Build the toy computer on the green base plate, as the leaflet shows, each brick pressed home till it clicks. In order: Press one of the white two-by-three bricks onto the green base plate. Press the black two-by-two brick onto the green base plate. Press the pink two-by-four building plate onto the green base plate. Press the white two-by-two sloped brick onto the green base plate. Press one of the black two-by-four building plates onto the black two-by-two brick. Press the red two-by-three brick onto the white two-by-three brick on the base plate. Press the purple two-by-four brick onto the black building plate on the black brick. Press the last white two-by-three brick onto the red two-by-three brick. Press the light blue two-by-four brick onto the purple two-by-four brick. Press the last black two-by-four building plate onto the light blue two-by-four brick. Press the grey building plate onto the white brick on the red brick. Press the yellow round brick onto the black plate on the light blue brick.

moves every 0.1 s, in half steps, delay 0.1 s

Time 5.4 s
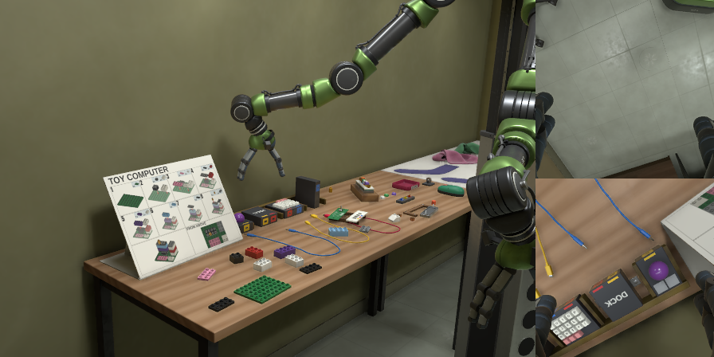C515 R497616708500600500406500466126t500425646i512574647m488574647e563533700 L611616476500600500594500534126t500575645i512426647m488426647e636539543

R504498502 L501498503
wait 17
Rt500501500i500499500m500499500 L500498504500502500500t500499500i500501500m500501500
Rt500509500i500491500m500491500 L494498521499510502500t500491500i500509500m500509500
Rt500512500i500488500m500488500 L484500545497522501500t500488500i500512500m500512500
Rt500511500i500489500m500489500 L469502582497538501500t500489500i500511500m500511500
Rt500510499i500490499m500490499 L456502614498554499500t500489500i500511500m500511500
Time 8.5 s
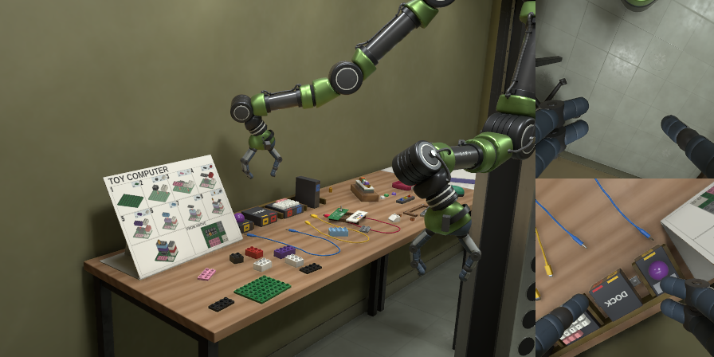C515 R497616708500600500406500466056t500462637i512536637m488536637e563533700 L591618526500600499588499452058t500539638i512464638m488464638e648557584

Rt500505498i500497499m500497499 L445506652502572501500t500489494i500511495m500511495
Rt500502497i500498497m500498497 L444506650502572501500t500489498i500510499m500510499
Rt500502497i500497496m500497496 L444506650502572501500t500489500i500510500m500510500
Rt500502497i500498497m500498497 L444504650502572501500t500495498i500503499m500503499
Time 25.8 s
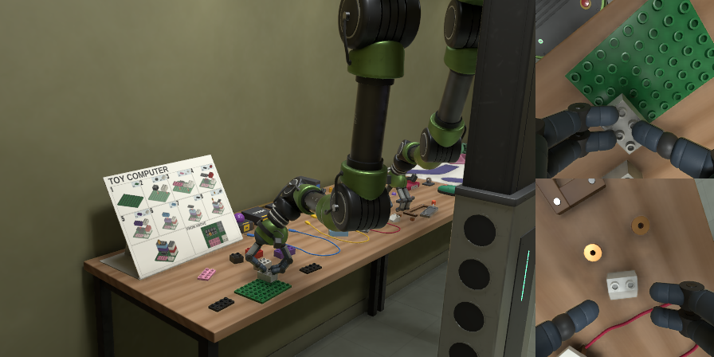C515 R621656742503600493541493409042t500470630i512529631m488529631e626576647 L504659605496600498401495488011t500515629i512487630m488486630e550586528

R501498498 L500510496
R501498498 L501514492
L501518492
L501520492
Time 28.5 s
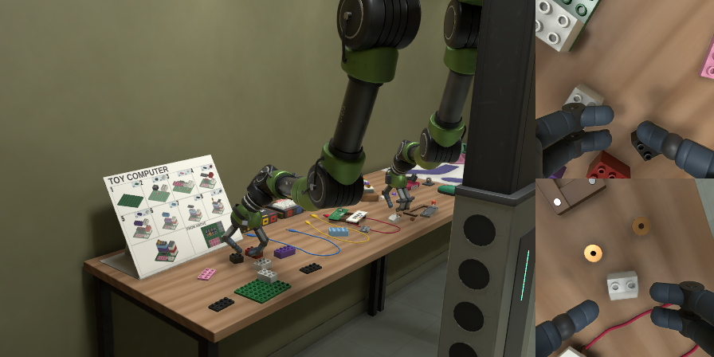C515 R621656743503600493541493409042t500470630i512529631m488529631e626576647 L484656634499600499401500517019t500519629i512483630m488482630e536578557

L472498538503512499500
hold
L497498503
hold
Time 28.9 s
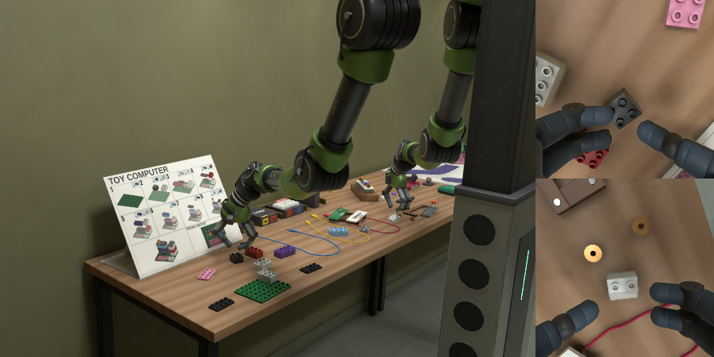C515 R621656743503600493541493409042t500470630i512529631m488529631e626576646 L479656641500600500403500524019t500519630i512483630m488482630e532575562

hold
hold
L499514497
L499526497500502500500
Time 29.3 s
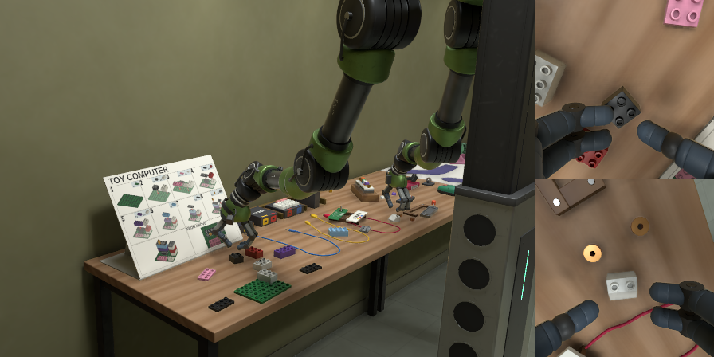C515 R621656743503600493541493409042t500470630i512529631m488529631e626576647 L479657641500600500403500524019t500519630i512483630m488482630e532575562

L499532497
L501528498
L501518498
L501510498t500496500i500504500m500504500
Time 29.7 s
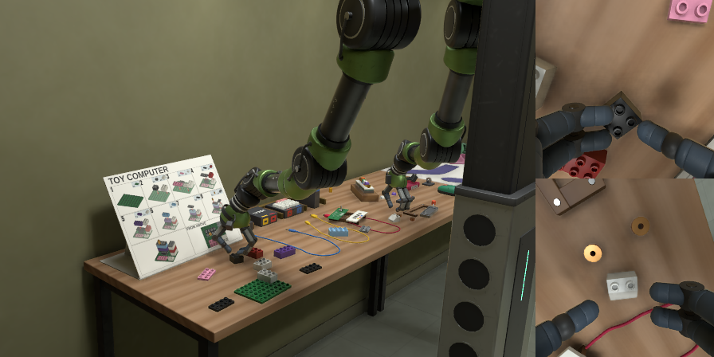C515 R621656743503600493541493409042t500470630i512529631m488529631e626576647 L479661641500600500403500525019t500519630i512483630m488482630e531574564

L499504497t500495500i500505500m500505500
L499502497t500495500
Lt500498498i500501499m500501499
Lt500495496i500501498m500502498
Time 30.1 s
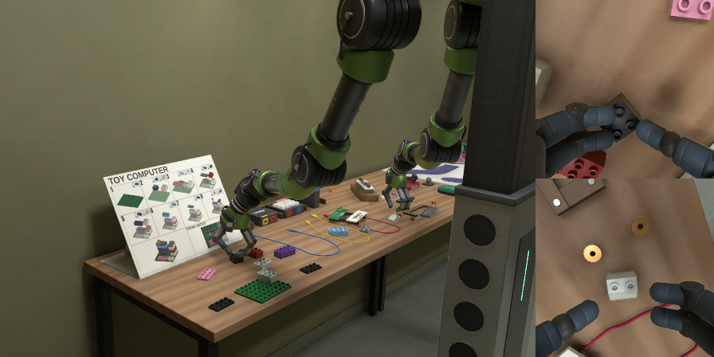C515 R621656742503600493541493409042t500470630i512529631m488529631e626576646 L479662641500600500403500525017t500518631i512485631m488484631e531573564

Li500501499
Lm500502499
Lm500502500
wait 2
Lt500498499i500501500m500501500
Lt500501500i500501500m500501500
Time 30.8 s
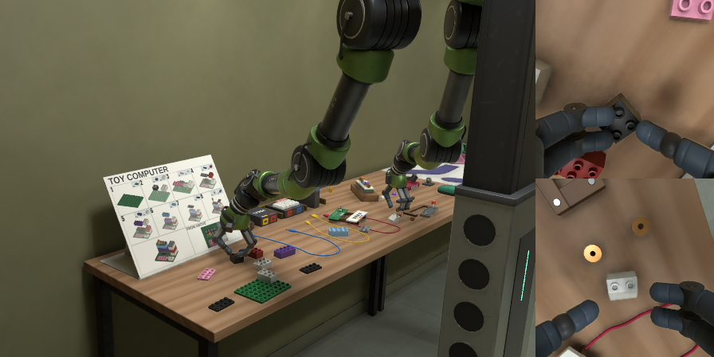C515 R621656743503600493541493409042t500470630i512529631m488529631e626576647 L479662641500600500403500525018t500519630i512484630m488483630e531573565

Li500499500m500499500
hold
L502500496
L502498496
L502492496t500501500
L501480498
L501470498
